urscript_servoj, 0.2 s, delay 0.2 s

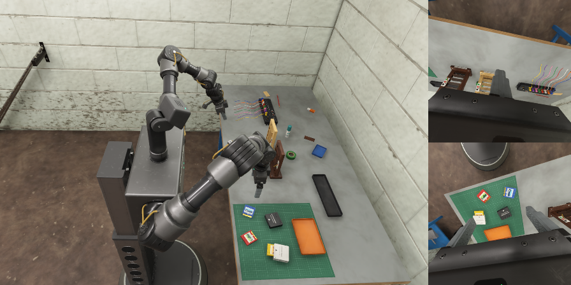R joints 138 -14 -129 96 -33 41 -154, 453 58 307, 0 0 -100, 0 100 0, 110. L joints 20 119 -47 117 -35 7 109, 345 622 224, 37 0 -93, 0 100 0, 0. Torso joints 762. Base. Camera 196 -742 1331, 5 72 -69, 100 -1 6
servoj([2.4105, -0.2504, -2.2462, 1.6799, -0.5677, 0.7154, -2.6911]) # right
rq_move(0) # right
servoj([0.3480, 2.0741, -0.8266, 2.0469, -0.6094, 0.1175, 1.8950]) # left
rq_move(255) # left
set_torso([0.762])
set_base([0.000, 0.000, 0.0000])

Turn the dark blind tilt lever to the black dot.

servoj([2.4094, -0.2506, -2.2466, 1.6807, -0.5674, 0.7138, -2.6907]) # right
servoj([0.3678, 1.8687, -0.8311, 2.1835, -0.4820, -0.2610, 1.9345]) # left
rq_move(254) # left
set_base([0.000, 0.000, 0.0001])
